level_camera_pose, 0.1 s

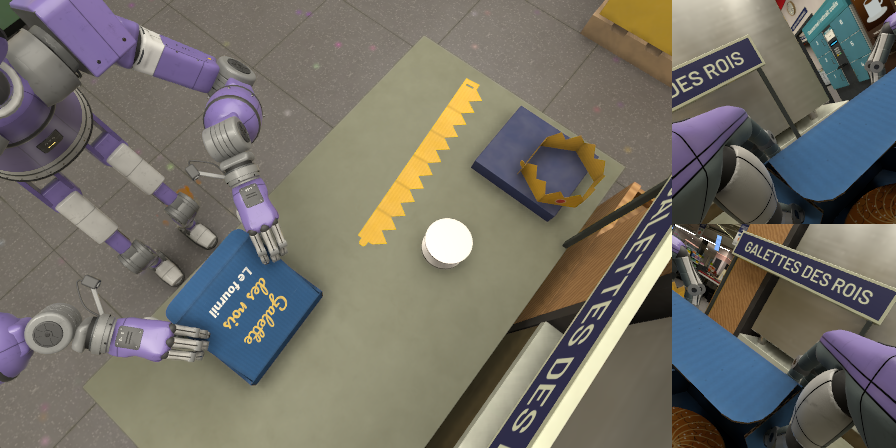R -263 853 76, 53 85 0, 83 -52 -18, 26, tips 15 27 125, 21 68 126, 4 67 125, -13 68 122. L -143 853 238, 16 84 -51, -42 53 74, 27, tips 15 -26 124, 21 -68 125, 4 -67 125, -12 -68 121. Base. Camera 1018, 0 95 32, 100 0 0
R434713269553585500583448482026t500500500i500500500m500500500r500500500 L464713309516584449458553574027t500500500i500500500m500500500r500500500 B500500500

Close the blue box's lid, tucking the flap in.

R430721272563577493576436487024t502501500i500498500r500499500 L460721312526577441465564568024t502498500i500501500r500501500
